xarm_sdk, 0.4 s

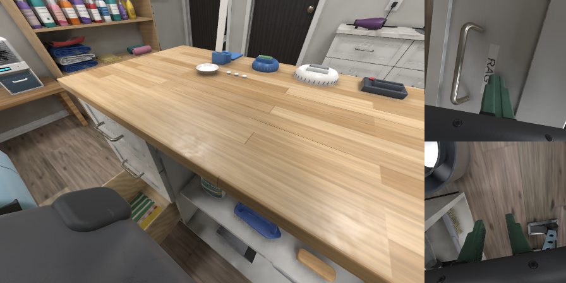R 240 -459 499, 0 -1 -100, -100 0 0, 31. L 9 539 313, 81 18 -55, 56 -1 83, 0. Base. Head 35 44. Camera 265 47 1042, 59 41 -69, 57 -82 0
right.set_servo_cartesian([239.5, -458.9, 499.1, -179.9, -0.7, -89.9])
right.set_gripper_position(242)
left.set_servo_cartesian([8.6, 538.7, 312.6, 123.9, -6.1, 98.4])
left.set_gripper_position(0)
base.move(0.0, 0.0, 0.0)
head.move(34.9, 43.9)

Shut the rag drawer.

right.set_servo_cartesian([239.5, -458.9, 498.8, -179.9, -0.7, -89.9])
left.set_servo_cartesian([59.4, 538.3, 312.6, 123.6, -6.0, 98.4])
base.move(0.1, -0.1, 0.0)
head.move(35.0, 43.9)
